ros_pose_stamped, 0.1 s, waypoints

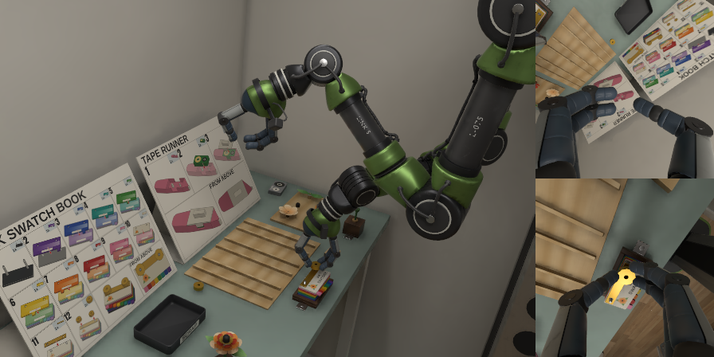R 383 96 884, 0 0 -100, -86 -50 0, 15, tips 0 -16 145, 12 14 146, -12 17 146. L 536 260 1225, 42 3 -91, 64 70 32, 20, tips 0 19 129, 12 -18 131, -12 -18 131. Base. Camera 52 1158 1675, 37 -81 -46, -88 -46 9
right_pose: {position: {x: 0.3826, y: 0.0959, z: 0.8836}, orientation: {x: 0.867, y: -0.498, z: 0.003, w: 0.001}}
right_gripper: {position: 0.0152}
right_thumb: {thumb_x: 0.0000, thumb_y: -0.0164, thumb_z: 0.1446}
right_index: {index_x: 0.0115, index_y: 0.0145, index_z: 0.1456}
right_middle: {middle_x: -0.0115, middle_y: 0.0173, middle_z: 0.1459}
left_pose: {position: {x: 0.5363, y: 0.2598, z: 1.2248}, orientation: {x: 0.375, y: 0.902, z: 0.098, w: 0.192}}
left_gripper: {position: 0.0199}
left_thumb: {thumb_x: 0.0000, thumb_y: 0.0192, thumb_z: 0.1293}
left_index: {index_x: 0.0115, index_y: -0.0178, index_z: 0.1310}
left_middle: {middle_x: -0.0115, middle_y: -0.0178, middle_z: 0.1311}
base: {forward: 0.0000, left: 0.0000, turn_left: 0.000}

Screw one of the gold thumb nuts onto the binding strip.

right_pose: {position: {x: 0.3814, y: 0.0955, z: 0.8831}, orientation: {x: 0.628, y: -0.778, z: -0.005, w: 0.001}}
right_gripper: {position: 0.0000}
right_thumb: {thumb_x: 0.0000, thumb_y: -0.0046, thumb_z: 0.1397}
right_index: {index_x: 0.0115, index_y: 0.0066, index_z: 0.1422}
right_middle: {middle_x: -0.0115, middle_y: 0.0046, middle_z: 0.1410}
left_pose: {position: {x: 0.5359, y: 0.2594, z: 1.2240}, orientation: {x: 0.377, y: 0.901, z: 0.097, w: 0.191}}
left_gripper: {position: 0.0198}
left_thumb: {thumb_x: 0.0000, thumb_y: 0.0193, thumb_z: 0.1292}
left_index: {index_x: 0.0115, index_y: -0.0179, index_z: 0.1309}
left_middle: {middle_x: -0.0115, middle_y: -0.0179, middle_z: 0.1310}
base: {forward: 0.0004, left: 0.0000, turn_left: 0.001}
